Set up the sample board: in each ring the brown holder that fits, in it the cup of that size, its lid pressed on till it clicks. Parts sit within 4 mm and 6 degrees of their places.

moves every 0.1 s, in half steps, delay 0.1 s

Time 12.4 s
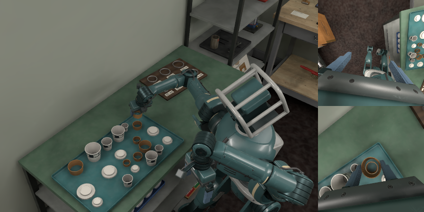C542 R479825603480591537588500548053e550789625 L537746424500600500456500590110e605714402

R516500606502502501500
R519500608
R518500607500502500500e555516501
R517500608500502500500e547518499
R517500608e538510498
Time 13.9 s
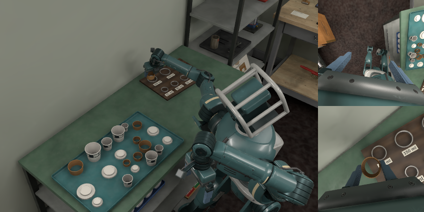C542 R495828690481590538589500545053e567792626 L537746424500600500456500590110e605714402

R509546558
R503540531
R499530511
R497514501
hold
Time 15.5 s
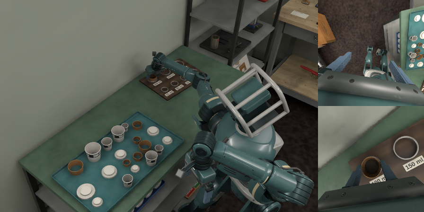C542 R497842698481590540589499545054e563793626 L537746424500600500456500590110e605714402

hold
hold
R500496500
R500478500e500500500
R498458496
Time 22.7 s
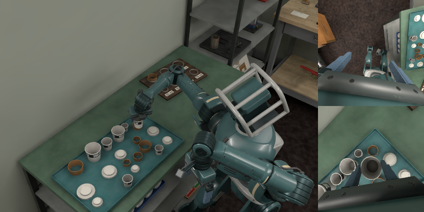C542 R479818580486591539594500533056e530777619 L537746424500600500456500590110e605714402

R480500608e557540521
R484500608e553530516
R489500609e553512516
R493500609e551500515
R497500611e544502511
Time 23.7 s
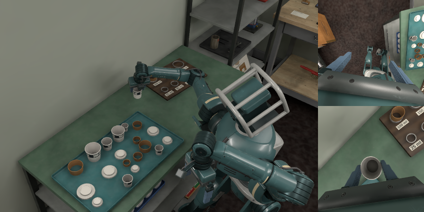C542 R477818642486590540594500533056e558788626 L537746424500600500456500590110e605714402

R520500606e520502502
R527500607e518502501
R530500605e511500501
R532502601e509500500
R535506600e504500500
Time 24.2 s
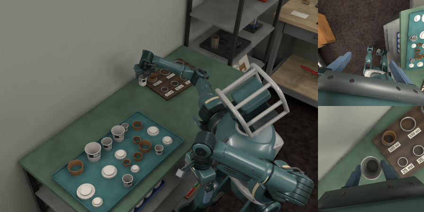C542 R485818670486590540594500533056e561789627 L537746424500600500456500590110e605714402

R538510600
R541516597
R537524581
R529532562
R516530537e494508499
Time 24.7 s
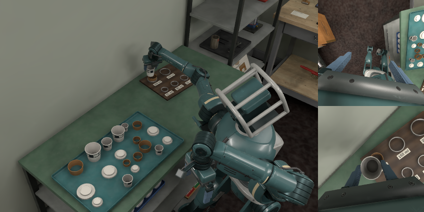C542 R496822695486590541594500533056e561787627 L537746424500600500456500590110e605714402

R505524516
R500514504
hold
hold
hold
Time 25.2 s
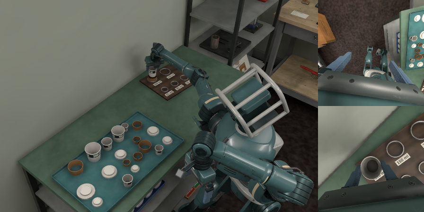C542 R497826698486590541594499533056e561789627 L537746424500600500456500590110e605714402

R498514499
R498530499
R500540500
R500542500
R500530500
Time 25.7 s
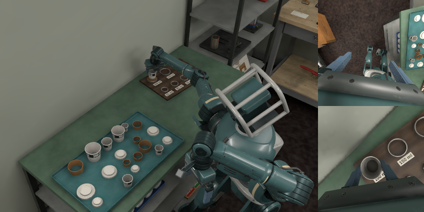C542 R497833698486590541594499533056e561790626 L537746424500600500456500590110e605714402

R500516500
hold
hold
hold
R500500500500500500519
hold
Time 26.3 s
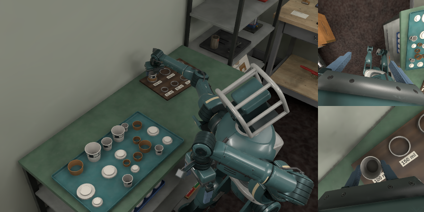C542 R497836698486590541594499533056e561791626 L537746424500600500456500590110e605714402

hold
hold
hold
hold
R500488500e498504499
R500468500
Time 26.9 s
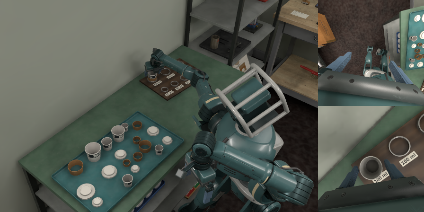C542 R497836698486590541594499533075e561791626 L537746424500600500456500590110e605714402

R500450484
R502438460
R504446433500504500483e539504499
R505466411500506500500e542512499
R504486399500508500500e539516497
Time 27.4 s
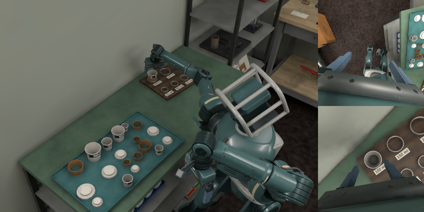C542 R497823688486590542595500532064e568791626 L537746424500600500456500590110e605714402

R505496395498512499500e532516495
R505500395498514499500e524516495
R506502393498516499500
R506502393498518499500e515486502
R507504391498518499500e512460507
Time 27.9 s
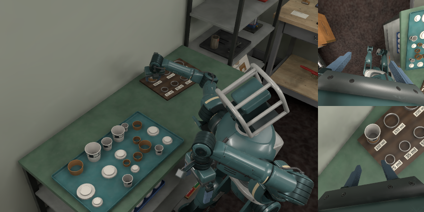C542 R498821663491590543598500522058e574793625 L537746424500600500456500590110e605714402

R506504393498516499500e504444509
R504502392497516501500e489440507
R506502393497518501500e480436507
R506502393498518499500e468438505 Le501502498
R506502393498516499500e452448500
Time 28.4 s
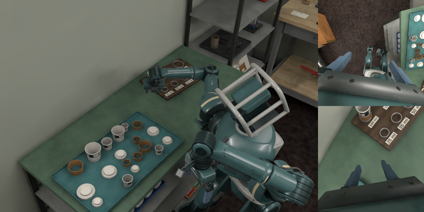C542 R499822631498590544600500505058e571776628 L537746424500600500456500590110e605714402

R504504392498516499500e445448499
R506508393498516499500e436458496
R506514393498516499500e426472493
R505524397500514500500e417492488
R504540403500510500500
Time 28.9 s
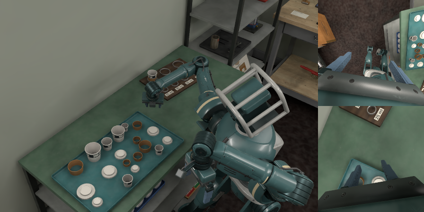C542 R500824602504590543600500490058e553767626 L537746424500600500456500590110e605714402

R502550419497508501500
R500558443
R502554469
R501540487500500500500
R500522496
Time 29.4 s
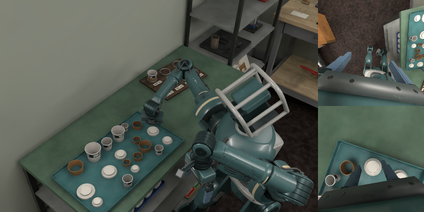C542 R500838586506590542599500485058e539772623 L536746424500600500456500590110e605714402

hold
R500502500
hold
hold
R499508502
R499518502
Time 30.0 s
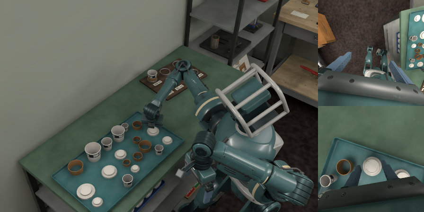C542 R500840586506590542599500485058e539772623 L537746424500600500456500590110e605714402

R500526500498500499500
R500530500
R500522500
R500512500
hold
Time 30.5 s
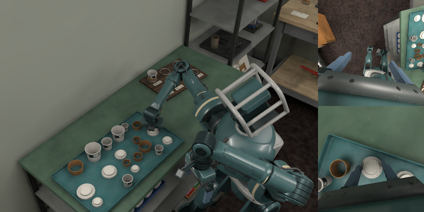C542 R500846586506591542599500485058e537772622 L537746424500600500456500590110e605714402

hold
R498500499500500500487
hold
hold
hold
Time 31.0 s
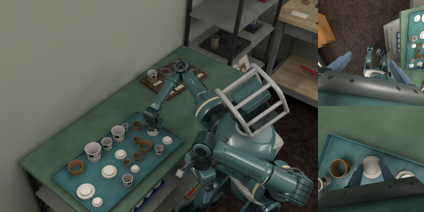C542 R500846586506591542599500485047e537773622 L537746424500600500456500590110e605714402

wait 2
R502486501
R500468504
R499448513
R500434528
R500430548e554484514
